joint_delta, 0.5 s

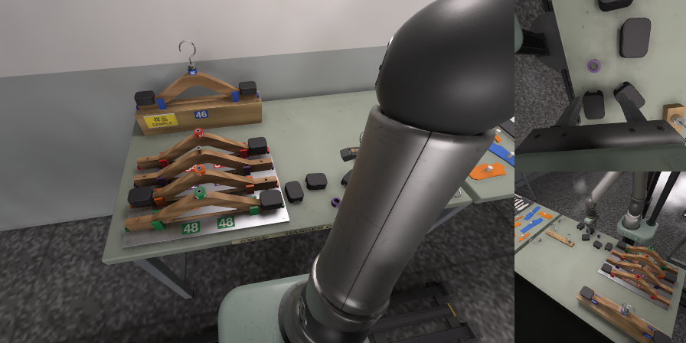R joints 6 12 -35 129 11 42 -136, 330 -220 69, 0 2 -100, 100 -4 0, 68. Torso joints 422. Base. Camera 7 138 626, 61 -10 -79, -16 -99 0

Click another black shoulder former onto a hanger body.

R554520494498517479428500 B500500500
